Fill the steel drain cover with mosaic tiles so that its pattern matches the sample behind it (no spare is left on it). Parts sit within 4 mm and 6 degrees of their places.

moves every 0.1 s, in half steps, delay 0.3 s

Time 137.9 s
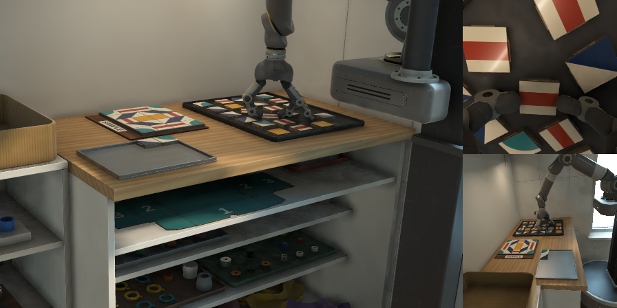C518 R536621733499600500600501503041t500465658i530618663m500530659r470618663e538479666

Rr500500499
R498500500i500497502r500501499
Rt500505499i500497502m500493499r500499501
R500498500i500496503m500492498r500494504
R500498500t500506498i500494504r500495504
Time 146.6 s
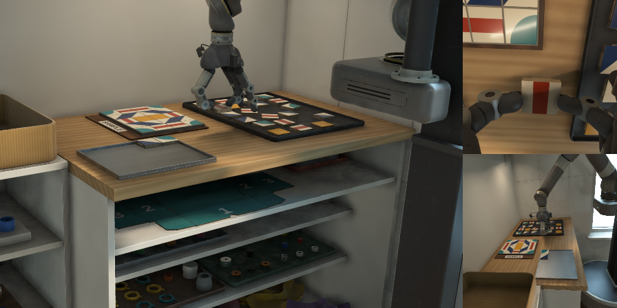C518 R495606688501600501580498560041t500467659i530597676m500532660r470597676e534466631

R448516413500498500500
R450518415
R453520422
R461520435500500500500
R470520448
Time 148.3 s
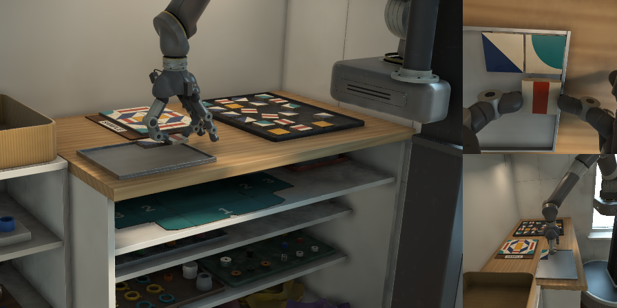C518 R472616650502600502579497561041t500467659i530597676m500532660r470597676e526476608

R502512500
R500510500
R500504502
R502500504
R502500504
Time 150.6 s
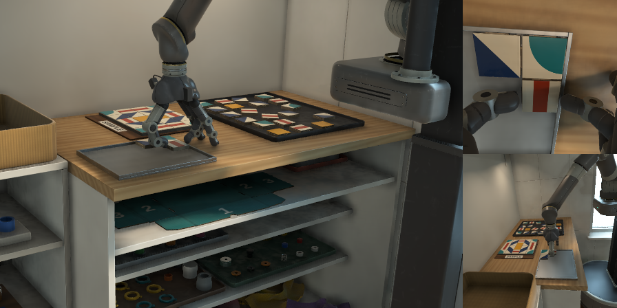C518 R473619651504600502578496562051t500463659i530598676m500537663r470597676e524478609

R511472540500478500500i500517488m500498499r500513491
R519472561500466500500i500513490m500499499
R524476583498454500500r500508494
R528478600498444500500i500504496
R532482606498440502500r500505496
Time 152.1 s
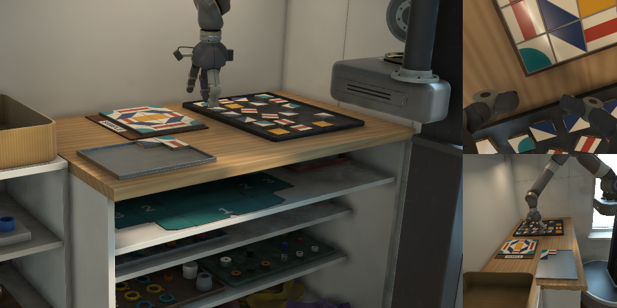C518 R492606715500600502464498593049t500463658i530625657m500535660r470625657e541472661

R532502606500440500500e532540572
R531506608500440500500
R532510606500440500500
R530512606500440500500
R530516604500440500500
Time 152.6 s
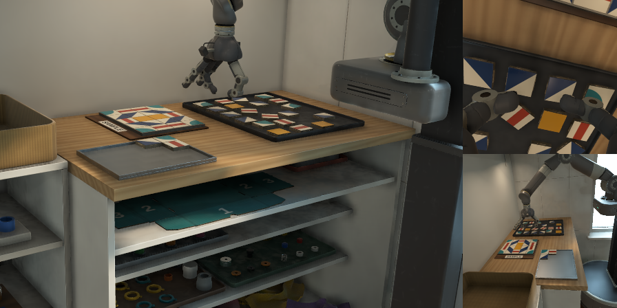C518 R501607745500600500418500558049t500463658i530625657m500535660r470625657e550482682

R529518598500444500500
R526518588500450500500
R520518571502460500500
R516518556502470500500
R508514537502480500500
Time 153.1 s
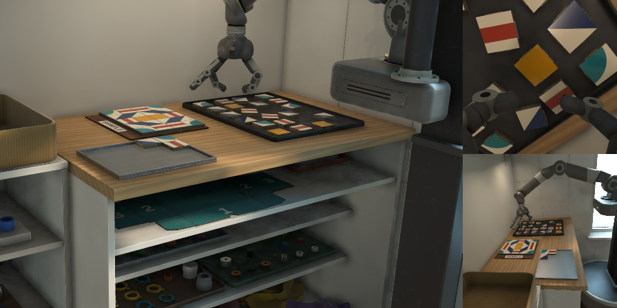C518 R510611773501600499400501505049t500463658i530625657m500535660r470625657e558503699

R506512521502488500500
R503508510502494500500
R502506504
R500502502500498500500
hold
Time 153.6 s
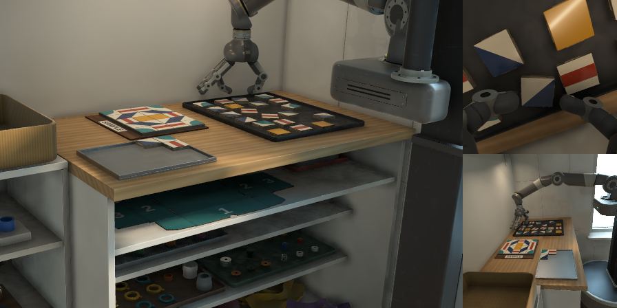C518 R513615784501600500401501483049t500463658i530625657m500535660r470625657e559516703

hold
hold
R500508502
R502516502502502500500
R502518502
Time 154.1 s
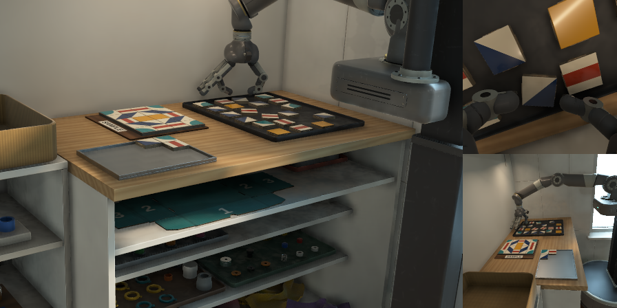C518 R513615785501600500402501482049t500463658i530625657m500535660r470625657e559517703

R502516502
R502514502
R502510502
R504504500
R508504501
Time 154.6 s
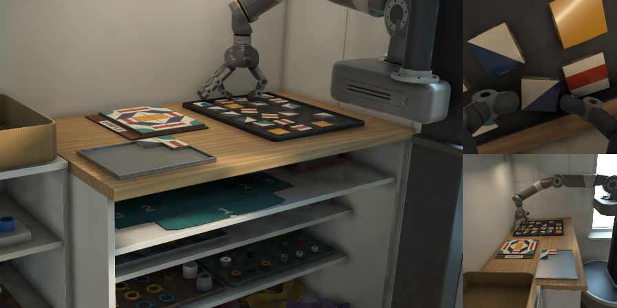C518 R513620786501600501402501483049t500463658i530625657m500535660r470625657e559520704

R510504501
R510504501
hold
hold
Rm500500501
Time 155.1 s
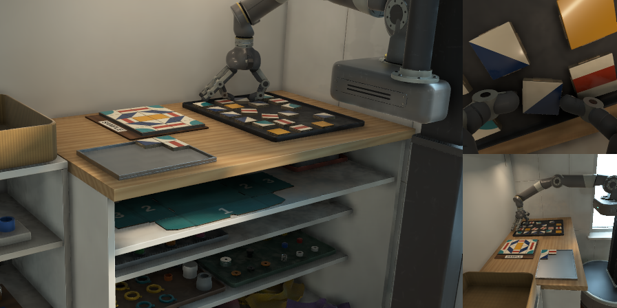C518 R515621786501600501402501483049t500463658i530625657m500535660r470625657e560519704

hold
Rt500504500m500496500
Rt500505499m500495499
hold
Rt500498500m500499499
Rt500501500i500498502m500495498r500499501
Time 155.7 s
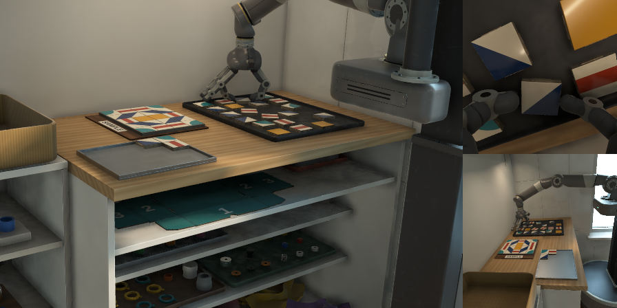C518 R515621786501600501402501483046t500464658i530625657m500533661r470625657e560519704

Rt500503499i500494505m500491496r500495504
Rt500505499i500493506m500491497r500492507
Rt500502499i500493506m500497499r500493506
Rt500502500i500493506m500498500r500493505
Ri500496503m500497500r500497502
Rt500502499i500499501
Rr500497502
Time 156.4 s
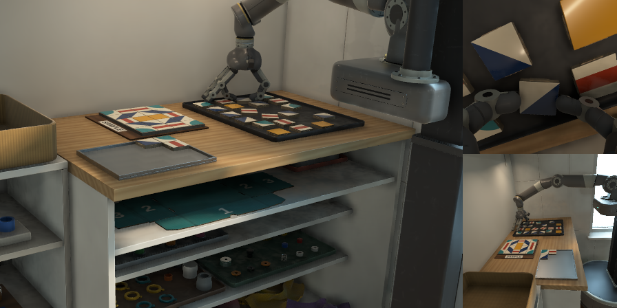C518 R515621786501600501402501483042t500465658i530618663m500530659r470617663e560519704

R500500500
Rt500504498m500495499
R500498500
hold
R500496500t500505498m500494498r500499501
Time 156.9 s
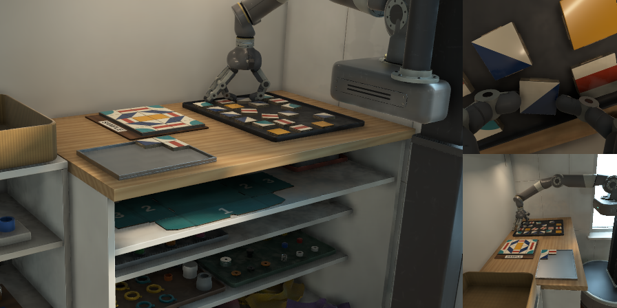C518 R515621786501600501402501483041t500465658i530617664m500530660r470612667e560519704

R500494500i500499501m500492498r500497502
R500490500t500506498i500498502
R500486500i500497502m500491497r500497502
R500480500t500507498i500497502m500489496r500496502
R500476500i500496503r500495503
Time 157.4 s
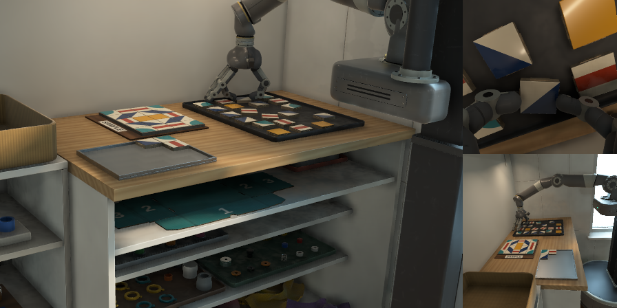C518 R515619786501600501402501483041t500466658i530615665m500530661r470609669e560518704

R500476498t500508497i500494504m500488495r500495503
R497476492500502500500m500487495r500494503
R492474481500504500500
R486472464500508500500i500496502r500495502
R480474445500512500500i500496502r500495502
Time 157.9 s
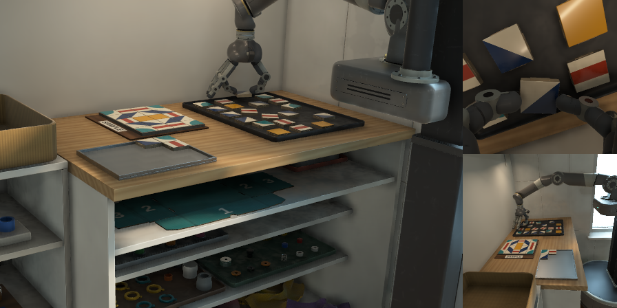C518 R515614785501600501401501483041t500466658i530608670m500530661r470603673e560513703

R473476424500516502500i500496502
R469480408498520502500i500495502r500497501
R467484401498520502500
R465488403500520502500i500495502r500499501
R465490403500520502500i500495502
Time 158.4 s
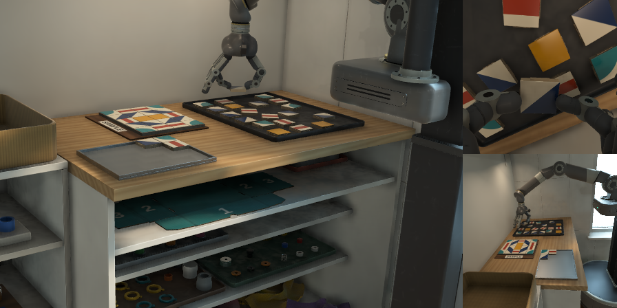C518 R509607768500600501400500496041t500466658i530602673m500530661r470596676e558493695

R465494401498520502500
R465498401498522502500
R467502403500522502500
R467502403500520502500
R465500403498520502500
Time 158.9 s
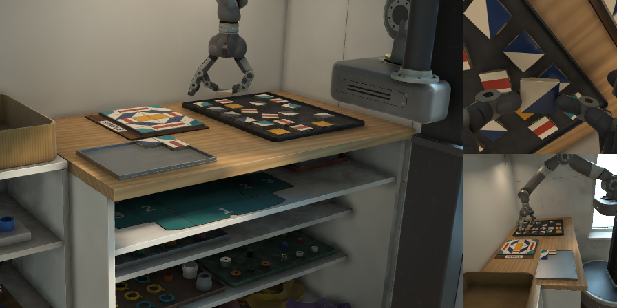C518 R499605741498600501401498517041t500466658i530595676m500530661r470595676e553477681

R465500403498520502500
R465500401500520500500
R465502401500520500500
R465500403500520502500
R467502403500520502500
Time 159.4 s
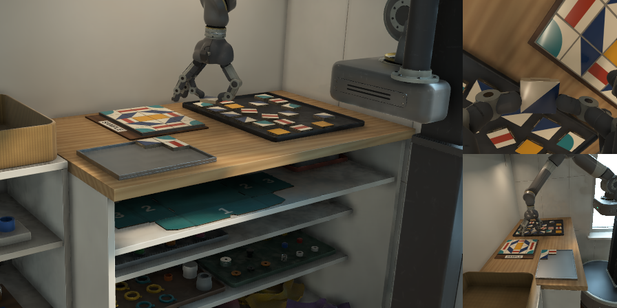C518 R489606714496600502407496536041t500466658i530595676m500530661r470595676e547469666

R465500403502520502500
R465502401502520502500
R465506401500520502500
R467510403500522502500e472500430
R465512403502522502500e470504426
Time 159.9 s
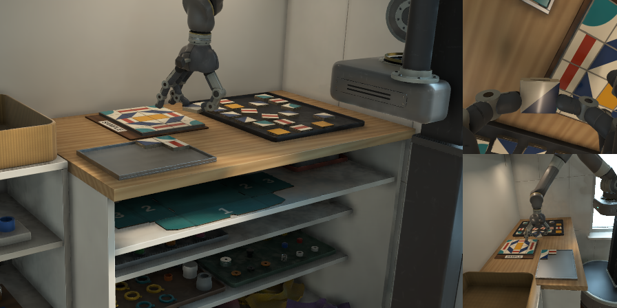C518 R479606687495600504416494554041t500466658i530595676m500530661r470595676e541465649

R465516401502520500500
R467518403500520502500
R468520410502518502500
R471520418502516502500
R476520433500514502500
